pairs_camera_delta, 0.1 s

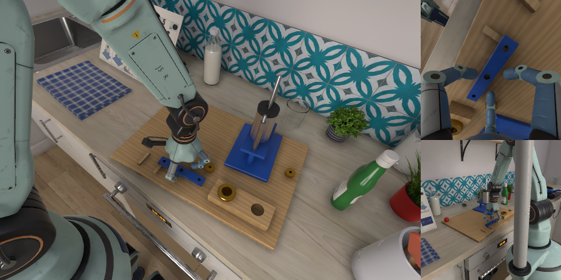R -82 80 649, -12 61 78, 45 -67 59, 49, tips 0 -33 134, 28 16 134, -28 16 134. Base. Camera 590, 5 -64 -77

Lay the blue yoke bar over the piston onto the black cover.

position x=+0 y=+3 z=+3 grip=+1 thumb thumb_x=+0 thumb_y=+1 thumb_z=+0 index index_x=+1 index_y=+0 index_z=+0 middle middle_x=-1 middle_y=+1 middle_z=+0 | base forward=+0 left=+0 turn_left=+0.0
